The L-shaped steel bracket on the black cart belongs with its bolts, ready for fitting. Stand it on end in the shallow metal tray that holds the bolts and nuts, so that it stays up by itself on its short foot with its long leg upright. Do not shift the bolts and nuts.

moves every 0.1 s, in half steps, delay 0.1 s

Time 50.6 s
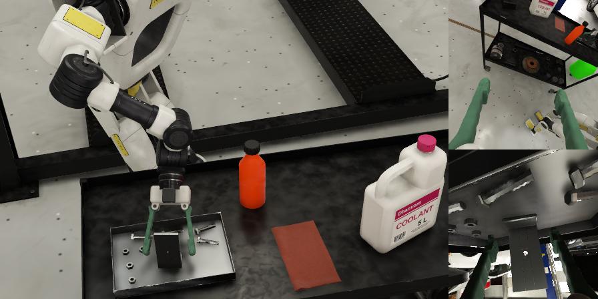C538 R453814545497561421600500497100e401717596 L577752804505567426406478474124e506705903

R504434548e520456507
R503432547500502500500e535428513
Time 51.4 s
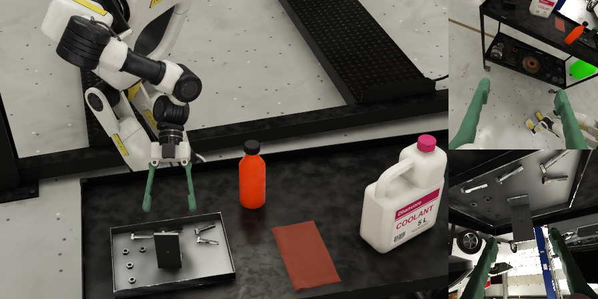C538 R454792560498562421600499497100e409694602 L577752804505567426406478474124e507705903

hold
hold
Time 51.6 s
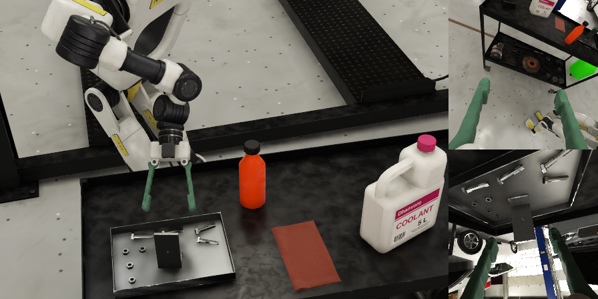C538 R453792560497562422600500496100e409694602 L577752804505567426406478474124e507705903

hold
hold
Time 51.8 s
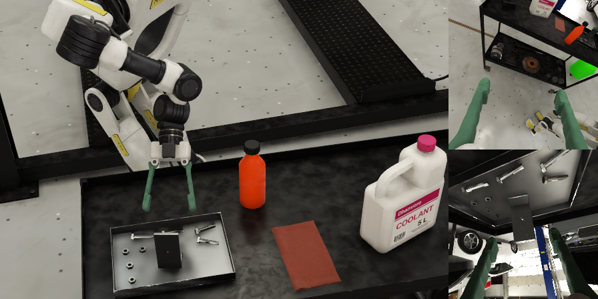C538 R454791560497562422600500496100e409694602 L577752804505567426406478474124e506705903

hold
hold
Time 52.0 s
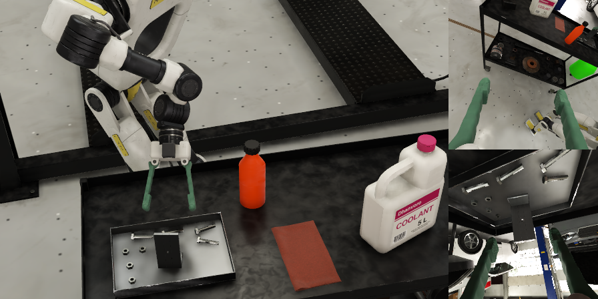C538 R454791560497562422600500496100e409694602 L577752804505567426406478474124e506705903

hold
hold
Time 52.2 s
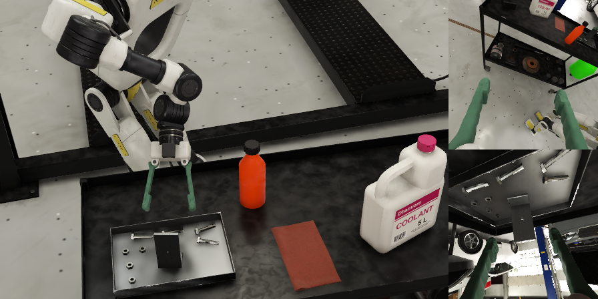C538 R454791560497562422600500496100e409694602 L577752804505567426406478474124e506705903

hold
hold
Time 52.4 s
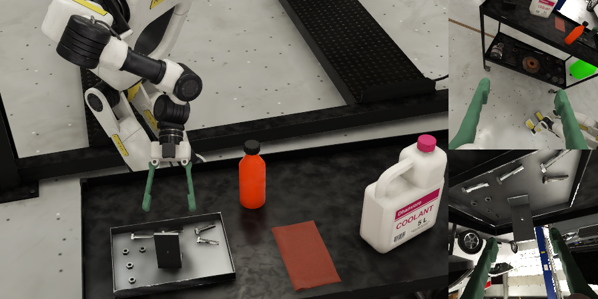C538 R454791560497562422600500496100e409694602 L577752804505567426406478474124e506705903

hold
hold
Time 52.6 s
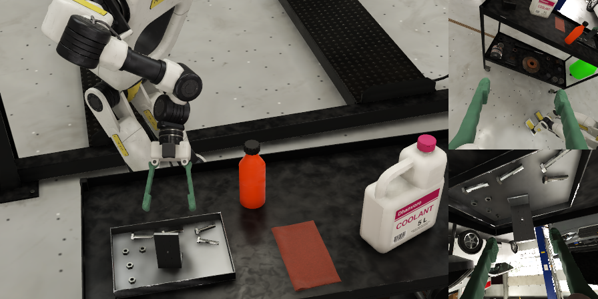C538 R454791560497562422600500496100e409694602 L577752804505567426406478474124e506705903

done
